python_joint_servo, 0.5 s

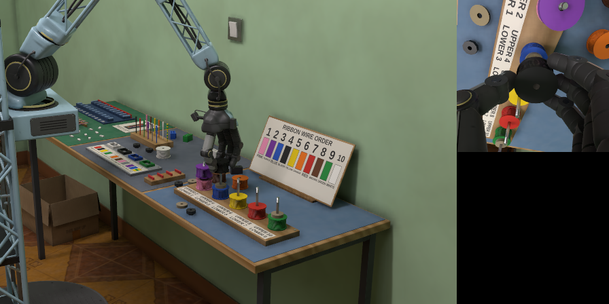R joints 45 35 11 114 -11 30 -51, 550 -352 136, 3 -1 -100, 91 42 3, 47, tips 0 -33 176, 30 27 177, 0 38 179, -30 26 177. Torso joints 523. Base. Camera -384 -2140 821, 45 84 -31, 88 -47 1
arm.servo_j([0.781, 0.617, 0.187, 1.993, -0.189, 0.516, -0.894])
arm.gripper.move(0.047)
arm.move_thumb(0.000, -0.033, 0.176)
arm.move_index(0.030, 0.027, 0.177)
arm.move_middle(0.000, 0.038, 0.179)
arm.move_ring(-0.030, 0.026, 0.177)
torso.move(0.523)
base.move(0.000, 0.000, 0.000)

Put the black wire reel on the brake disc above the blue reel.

arm.servo_j([0.775, 0.641, 0.180, 1.991, -0.195, 0.494, -0.890])
arm.gripper.move(0.032)
arm.move_thumb(0.000, -0.024, 0.174)
arm.move_middle(0.000, 0.023, 0.176)
arm.move_ring(-0.030, 0.025, 0.177)
